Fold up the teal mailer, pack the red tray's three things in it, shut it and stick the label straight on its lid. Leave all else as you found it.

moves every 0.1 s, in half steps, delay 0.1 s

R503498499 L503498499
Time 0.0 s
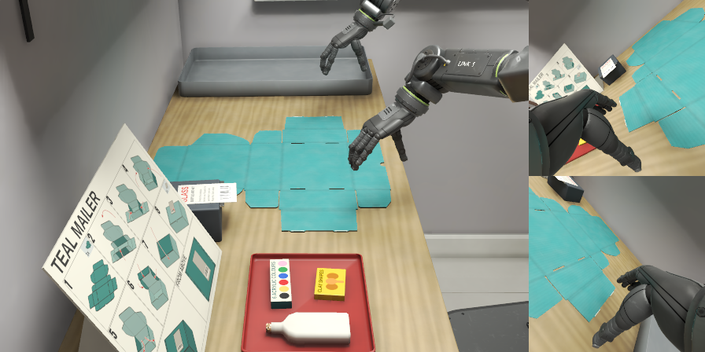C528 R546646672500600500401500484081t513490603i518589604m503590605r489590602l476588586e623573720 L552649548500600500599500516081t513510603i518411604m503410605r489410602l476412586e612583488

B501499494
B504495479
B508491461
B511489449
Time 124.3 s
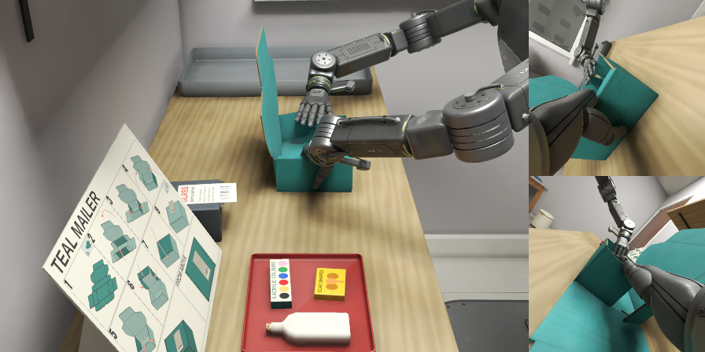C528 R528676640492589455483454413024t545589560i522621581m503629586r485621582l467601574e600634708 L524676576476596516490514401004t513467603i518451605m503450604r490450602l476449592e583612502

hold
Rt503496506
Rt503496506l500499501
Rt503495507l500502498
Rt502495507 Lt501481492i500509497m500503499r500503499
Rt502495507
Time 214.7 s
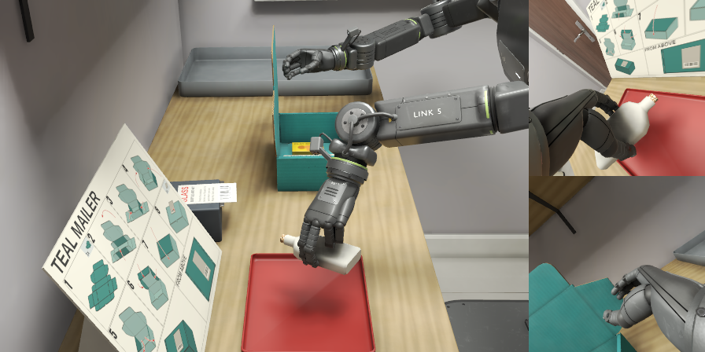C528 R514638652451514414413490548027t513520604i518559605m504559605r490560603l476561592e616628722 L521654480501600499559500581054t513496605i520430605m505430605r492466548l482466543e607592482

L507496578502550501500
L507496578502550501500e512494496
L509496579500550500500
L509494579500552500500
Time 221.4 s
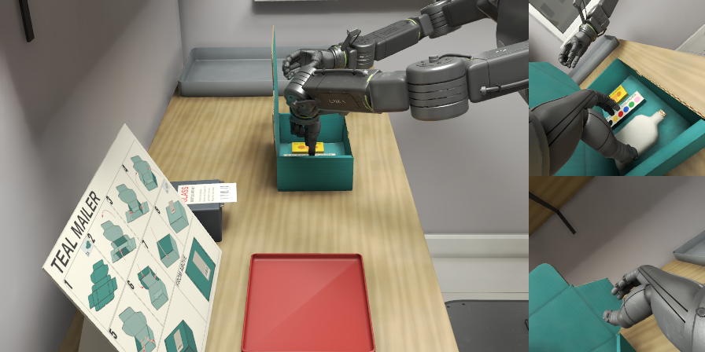C528 R514638653451514414413490548027t513520604i518559605m504559605r490560603l476561592e616628722 L522661592500600502499502400064t513500604i520423605m505423605r492466550l482467546e571601518

L513448462529468482500
L511462460532466481500r500500502l500500501
L511472460532466481500
L511478460532466481500
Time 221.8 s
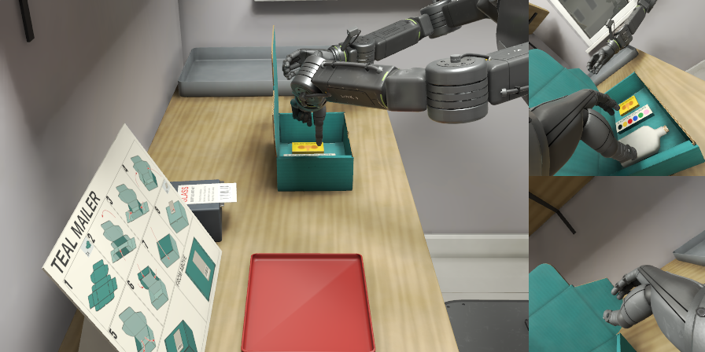C528 R514638653451514414413490548027t513520604i518559605m504559605r490560603l476561592e616628722 L524651587507598517515516403064t512499604i520422605m505423605r492466554l482468549e577600508

L511482460532466481500
L511484460531466483500
L511486460531466483500
L511486460531466483500
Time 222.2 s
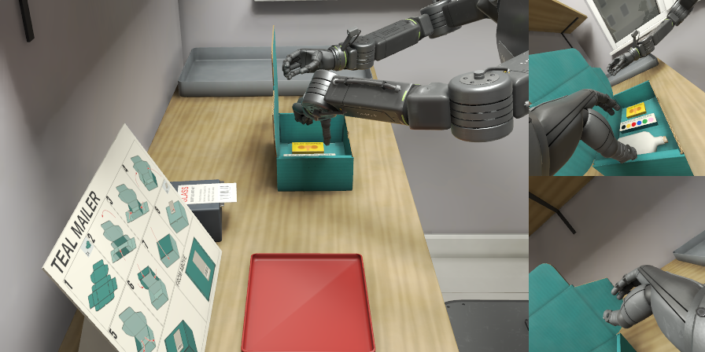C528 R514638653451514414413490548027t513520604i518559605m504559605r490560603l476561592e616628722 L526648582511593534533528410064t512499604i520422605m505423605r492466555l482468550e584603499

L513486460532466481500
L513484460532466481500
L513484460531466483500
L511486460531464483500e556528466
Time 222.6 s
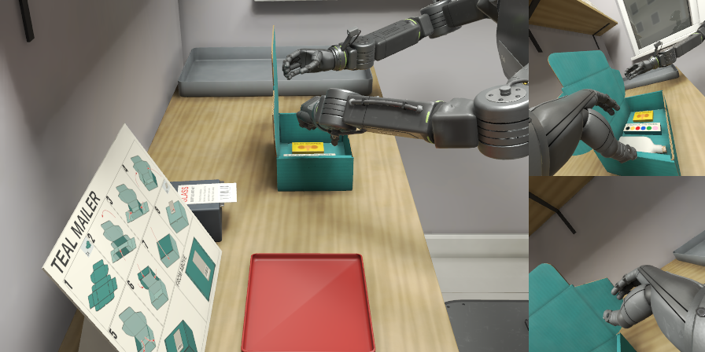C528 R514638653451514414413490548027t513520604i518559605m504559605r490560603l476561592e616628722 L528645576512584554555540426064t512499604i520422605m505423605r492466555l482468550e593607491

L511486461531464483500e557530469
L509486461531466483500e556532472
L506488462531466483500e553526475
L505488461531466483500e551528479
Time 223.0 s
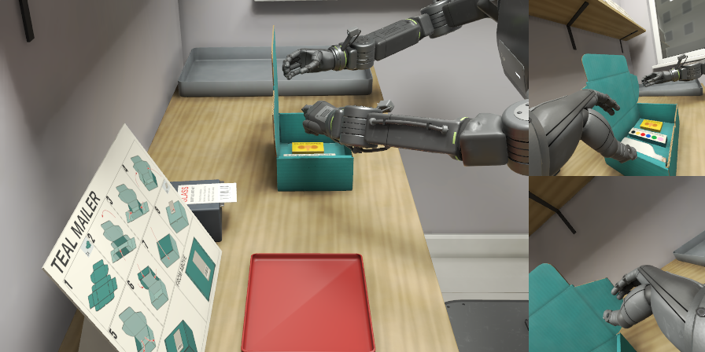C528 R514638653451514414413490548027t513520604i518559605m504559605r490560603l476561592e616628722 L529643571507574567570544444064t512499604i520422605m505423605r492466555l482468550e602611486

L504488463534466482500e550530483
L500490462532466481500e549530485
L497492465531466483500
L492492468531466483500
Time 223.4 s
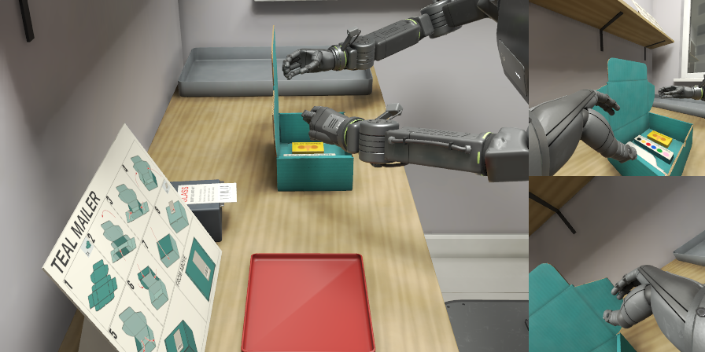C528 R514638652451514414413490548027t513520604i518559605m504559605r490560603l476561592e616628722 L529640565499558581584544469064t512499604i520422605m505423605r492466555l482468550e610615483

L486494474531466483500
L482496479531464483500
L479498487531464483500
L477500492531464483500
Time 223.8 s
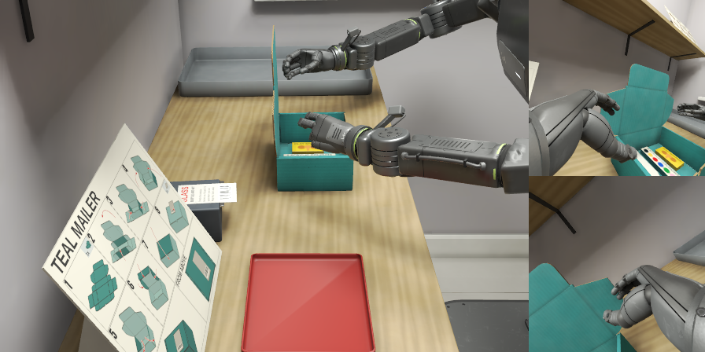C528 R514638652451514414413490548027t513520604i518559605m504559605r490560603l476561592e616628722 L526639560488545589592539493064t512499604i520422605m505423605r492466555l482468550e616619482

L473502497531466483500
L472502503531466483500
L468502508533466484500e490542522
L469502511533464484500e484534522
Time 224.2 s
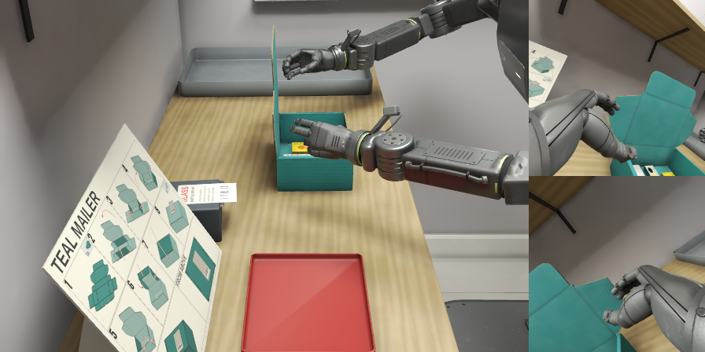C528 R514638652451514414413490548027t513520604i518559605m504559605r490560603l476561592e616628722 L522638559474531591594529517064t512499604i520422605m505423605r492466555l482468550e617626484

L468500513533464484500e478528522
L471498511530466485500e476522521
L478498509521476488500
hold
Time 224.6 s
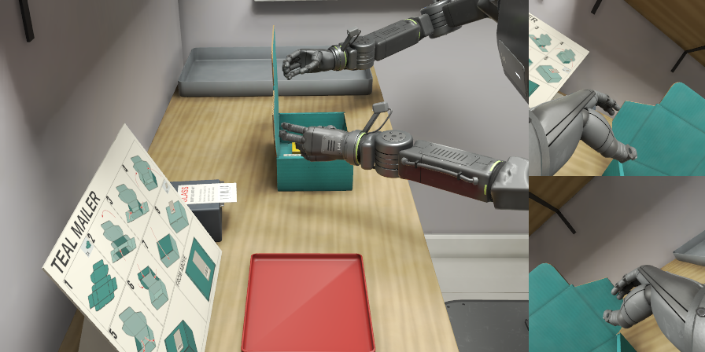C528 R514638652451514414413490548027t513520604i518559605m504559605r490560603l476561592e616628722 L516638561458518589591515539064t512499604i520422605m505423605r492466555l482468550e615631487

hold
hold
hold
hold
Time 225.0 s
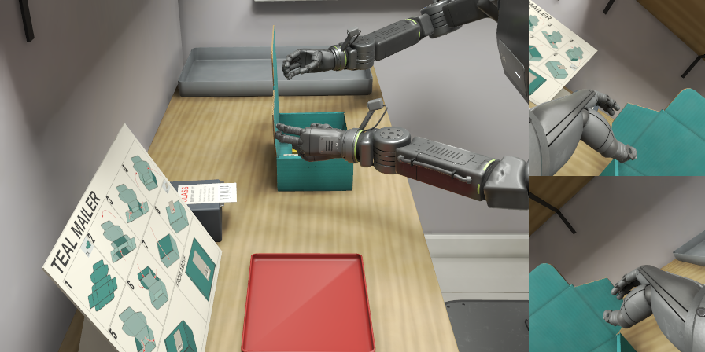C528 R514638653451514414413490548027t513520604i518559605m504559605r490560603l476561592e616628722 L514638562454515587589510545064t512499604i520422605m505423605r492466555l482468550e613632488

Lt514492501i500493499m500497500r500500501l500500501
Lt537473496i501479493m500488500r499500513l500500504
Lt547451482i502469486m499467494r497478540l497493525
Lt533437467i501471483m498460487r493435540l490465537
Lt499436461i501479485m498467484r494418515l482436521
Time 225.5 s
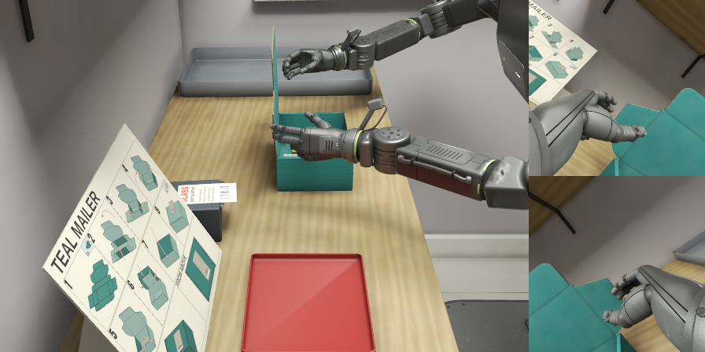C528 R514638653451514414413490548027t513520604i518559605m504559605r490560603l476561592e616628722 L514638562454515587589511545058t547476602i521403599m505408605r491466572l483468557e613632488

Lt487458472i500488490r496435491l485441501
Li501493493m500492493l493463486
Lt492494498m500495495r500492493l500489492
Ri500501500 Lt495498500m500496496r500496496l501494494
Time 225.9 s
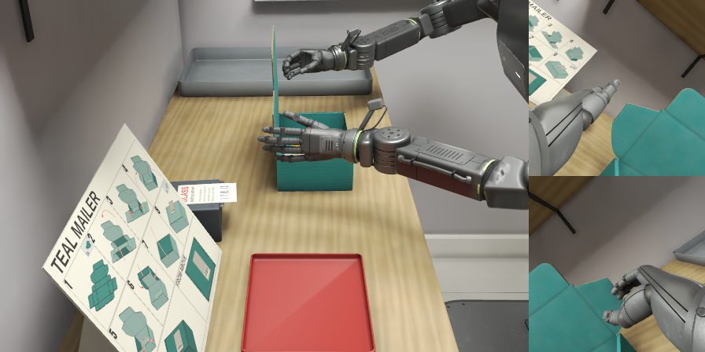C528 R514638652451514414413490548027t513520604i518559605m504559605r490560603l476561592e616628722 L514638562454515587589511545024t551415563i522381584m503375590r485383588l465404578e613632488

Rt513505500i501509501m500504501 Lt497499500i500499499r500497496l501496496
Rt533520494i502530497m499522503r499510501l499504500 Lr500497496
Rt542537481i504550485m499542499r498529500l496514498 Lr500498497
Rt531549468i504548478m500559482r496550488l493528492 Lr500498497
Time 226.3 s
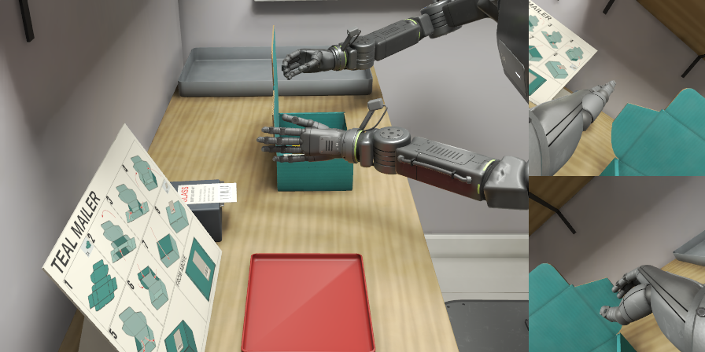C528 R514638653451514414413490548029t520522605i518564606m504562606r490560603l476561592e616628722 L514638562454515587589511545025t546413563i523380581m504372586r485380584l466398572e613632488

Rt504551462i503531480m501547478r497548480l492534484
Rt489536472r498528484
Rt489518486i500506494m500510491r500510492
Rt493506497i500503497r500506494l499505495
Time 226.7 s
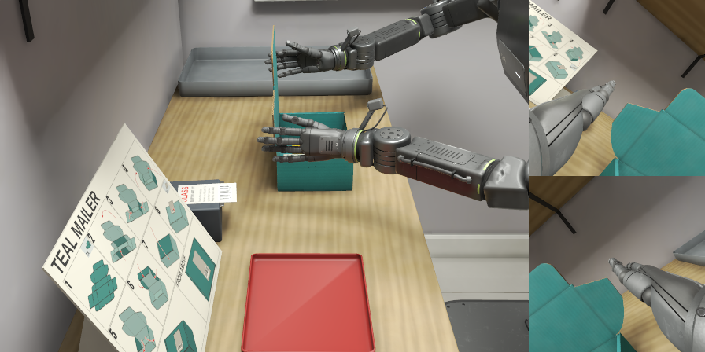C528 R514638653451514414413490548028t554582566i522618584m504626589r486615588l468597579e616628722 L514638562454515587589511545025t546413562i523379581m504372586r485381585l466397572e613632488

R502498494t498502499l499504495 L503500505
R503498472t498500501 L504500533
R503498446 L504500563e462502519
R504500438 L505498573e452500524
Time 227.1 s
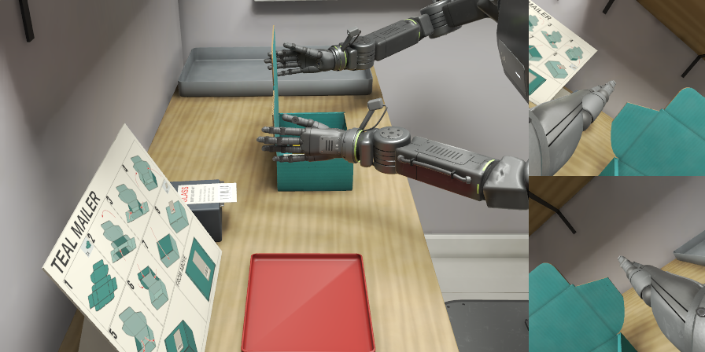C528 R514638651450514414413490549025t547588562i522621581m503629586r486621583l466602572e616628721 L514638563454515587589511545025t546413562i523379581m504372586r485381585l466397572e613632489

R503500442500498500500 L504498569e456500523
R505498453 L506498553e468504521
R506498464 L508498539e480506516
R513498475 L513498525e490506509
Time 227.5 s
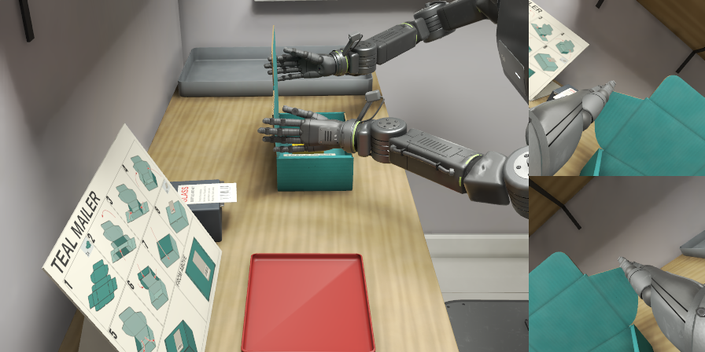C528 R515638642451514414413490548025t546587563i522621581m503629586r486621582l466603571e611630718 L514639574454515587589511545025t546413562i523379581m504372586r485381585l466397572e606632492

R518498483 L520498517500500500500e499504504
R526498486i501500500 L527498513e504502499
R532498486 L535498514
R540498482i501497504 L540498518i501503504r500499498
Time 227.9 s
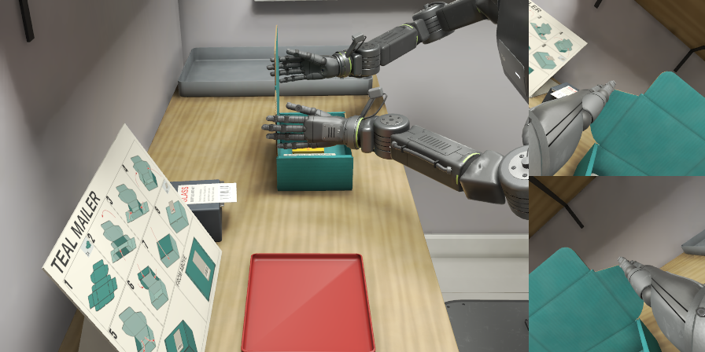C528 R517638639450514414413490548027t546587563i522624576m503629585r486621582l466603571e611630718 L516638577453515587588511546026t546413562i522377578m504372586r485379583l466397572e605633493

R544498477m501499501 L544498521
R546498469500500500500i502495506m501498502 L545498528500500500500i501504505r501499498
R544498462500502500500i502495507m501497503r500500501 L545498534500498500500i501506507
R539498452500508500500i502494507 L542498546500492500500i501506507r501500499
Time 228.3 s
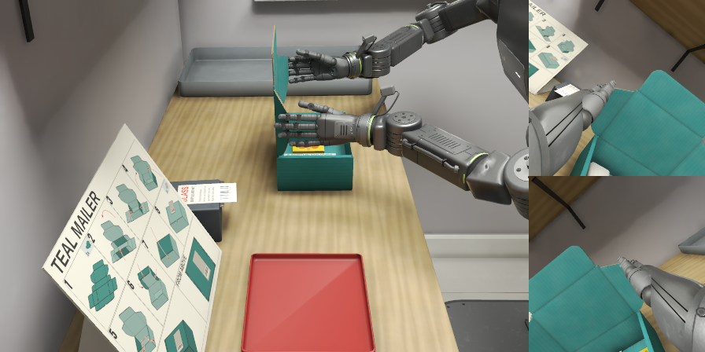C528 R522638638450514415414490549029t546587563i521626575m503631583r485622581l466603571e613631719 L521638578452515587588511547027t546413562i522376577m503371585r484378581l466397572e607633492

R533500446500512500500i501493508m500498503 L535500554500488500500i501506507r500499498
R525500437500518500500i501492509m500500501r500500499 L528500562500482500500i500505506r500499497
R519500430500520500500m500501499r500499500 L521500568500480500500
R508500425500522500500i499495506m500501499 L511500573500478500500e468568588
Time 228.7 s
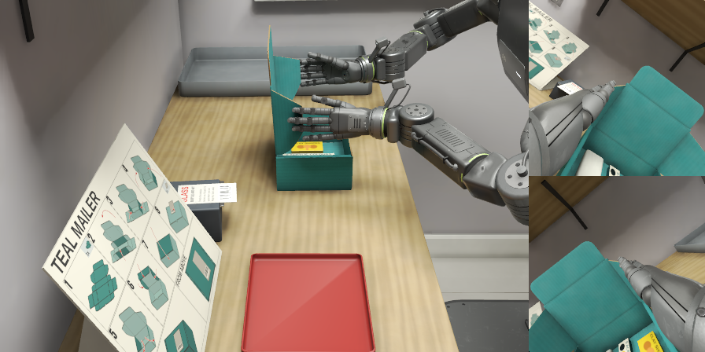C528 R528638629444514418417490555025t546587563i524620581m504628587r486622582l466603571e611635715 L528638586446515583584511553025t546413562i524380582m503371586r486379583l466397572e605639497

R501500422500522500500i499495504 L502500577500478500500
R491498425500520500500i498497503 L494500574500480500500i499502502r499498497
R488498437500516500500r500501500 L490498562500484500500
R497498478500506500500 L497498522500494500500i499502502
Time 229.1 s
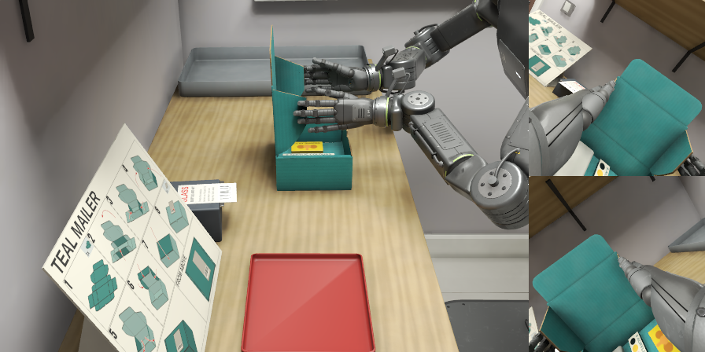C528 R528638618434514426425490565024t546587563i523617584m504629586r486621582l466603571e604644702 L528638598436515575577511563024t546413562i523381583m503371586r486379584l466397572e600649511

R509498524500496500500i499498502 L506498475500504500500i499502502
R513498568502484501500 L510498432500516500500e527454412
R509498592504478501500r500501499 L504498406498522499500i499501501e537428384
R489494602510476501500i500501500 L486494398493524502500e535412383
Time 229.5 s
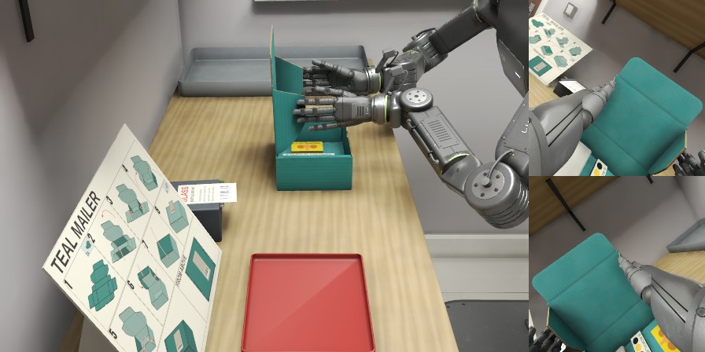C528 R528638619434514426425490566024t546587563i522617584m504629586r486622582l466603571e604645703 L528638597436514575576511563024t546413562i522381583m503371586r485380584l466397572e600649511

R470490602516478503500i500501499 L467488398484522503500i500500499
R452484598523482506500i500502498 L448484404477518507500i501498498
R440480592529486508500 L437480411472516509500
R432478589531488508500i501503496 L429478415469512511500
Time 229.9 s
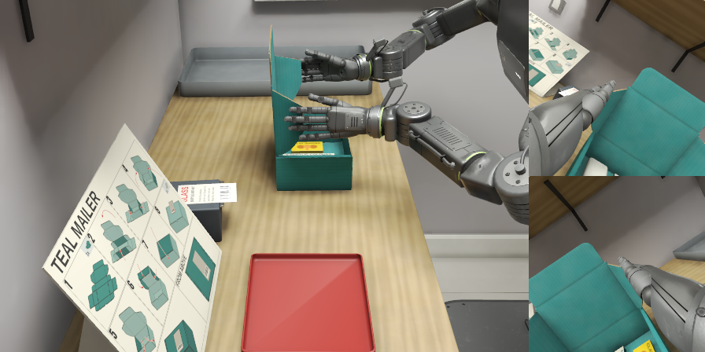C528 R525637634443518420418484555024t546587563i522618585m504629586r485623581l466603571e611632717 L524637581445519581584516553024t546413562i522381583m503371586r485380584l466397572e605635494

R429476586532488511500 L426478418467512510500
R428476583534490511500e488442517 L424476418466510512500e489434477
R428476583535490510500e481438513 L426476420466510512500e483432482
R428478581535490510500i500499500e475440506 L426476420466510512500e479432489
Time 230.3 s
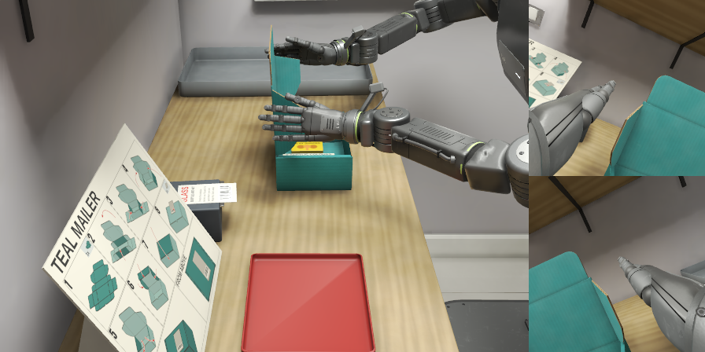C528 R515635646447528420416472546024t546587563i522618585m504629586r485623581l466603571e611623722 L514635570450529581586528543025t546413562i522380581m503371586r485380584l466397572e605624488

R431478578533490509500i500502497e474450502 L429478423467510510500e477438494
R451484557525494506500e481464500 L450482443477506507500
R474490533e488484498 L474490466486502504500
Re492494497
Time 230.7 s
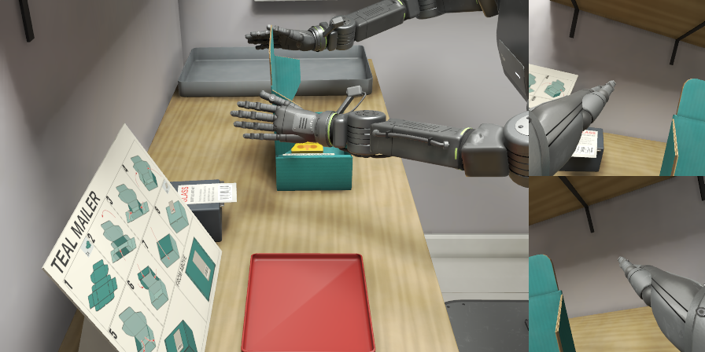C528 R502632660450541424415459533024t546587563i522617585m504629586r485623581l466603571e608615723 L501632556452541578586541531025t546413562i523380582m503371586r485379584l466397572e602615487

hold
hold
hold
hold
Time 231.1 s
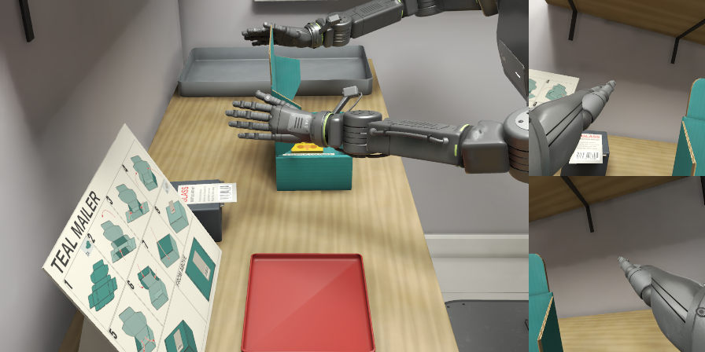C528 R501631662450543425415458532024t546587563i522618585m504629586r485623581l466603571e607614723 L500631554452543577586542530025t546413562i523380582m503371586r485379583l466397572e602613487

hold
R503500499 L501498503r500498498
Lr500498497
hold
R501498498 Lr500498497
Ri500499500 Lr500498498
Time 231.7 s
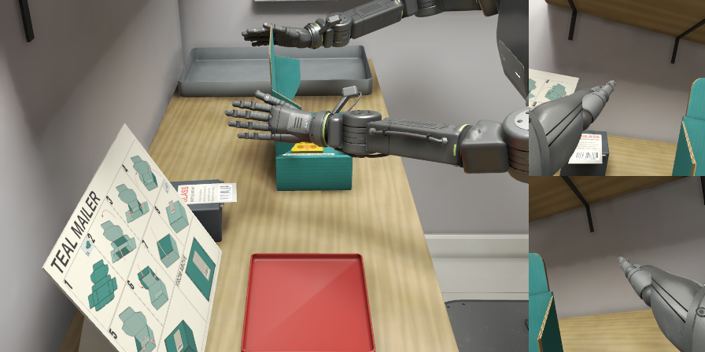C528 R501631662450543425415458532024t546587563i522618585m504629586r485623581l466603571e607614722 L499631555452543576586542530025t546413562i523380582m503371586r485379583l466397572e602613487

R503498499i500502497 Lr500498497
hold
Lt503501501i500501502
Lt516516509i499508508m501505505r500507507l501501501
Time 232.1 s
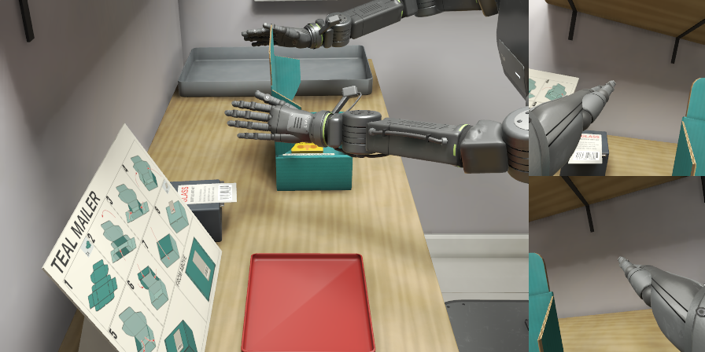C528 R501631661450543425415458532024t546587563i522617585m504629586r485623581l466603571e607614722 L499631555452543577586542530025t546413562i523380582m503371586r485378581l466397572e602613487

Lt518540525i498518516m501518514r502538521l502514510
Lt500564536i498525518m502529517r504575508l509550513
Lt464577534i498523515m501530514r506579471l514566488
Lt451563519m501522507r505550455l512552468
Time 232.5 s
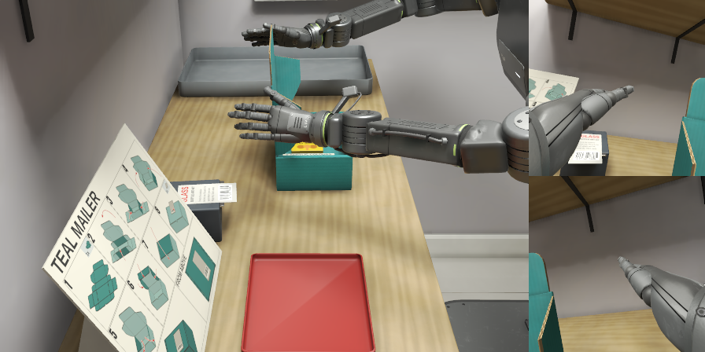C528 R501631661450543425415458532024t546587563i522618585m504629586r485623581l466603571e607614722 L499631555452543577586542530043t564447585i521396596m505388599r487417601l470415584e602613487

Lt464537504l510522469
Lt484518497l505503486
Lt491507498l502500495
Rt502499500i500502498 Lt494503499r500500499l501500496
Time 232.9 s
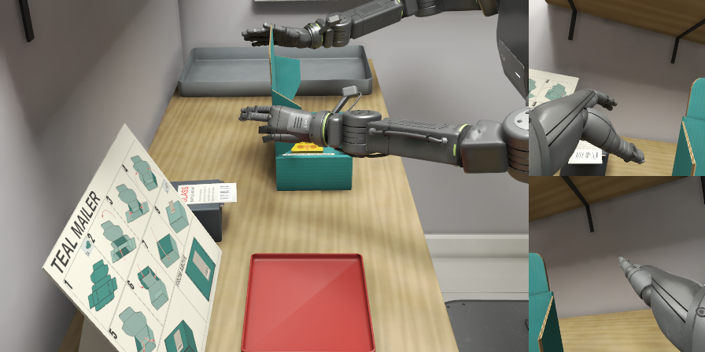C528 R501631661450543425415458532024t546587563i522618585m504629586r485623581l466603571e607614722 L499631555452543577586542530081t519508604i520410604m505410605r492466557l482468554e602613487

Rt515486508i500495504m500495504r500495505l500499501 Ll500500498
Rt519463523i499484513m501485512r501461520l502486511 Ll500500499
Rt503438536i498475518m501471517r504424507l509450514
Rt468424535i499481513m501469514r506421474l514434490
